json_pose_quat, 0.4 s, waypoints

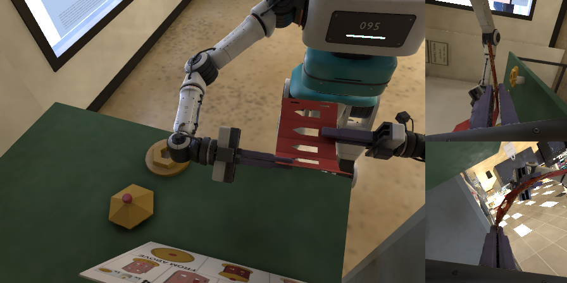R 550 -168 189, 0 100 0, -80 0 61, 1. L 401 -72 142, 0 -100 0, -29 0 -96, 12. Base. Camera 950 -211 755, -59 -20 -78, -23 97 -6
{"right": {"position": [0.550, -0.168, 0.189], "rotation": [0.313, -0.315, 0.633, 0.635], "gripper": 0.001}, "left": {"position": [0.401, -0.072, 0.142], "rotation": [0.104, 0.106, -0.701, 0.698], "gripper": 0.012}, "base": [0.000, 0.000, 0.000]}

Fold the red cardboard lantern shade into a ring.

{"right": {"rotation": [0.312, -0.315, 0.632, 0.635], "gripper": 0.000}, "left": {"position": [0.368, -0.073, 0.151], "rotation": [0.104, 0.107, -0.701, 0.698]}}
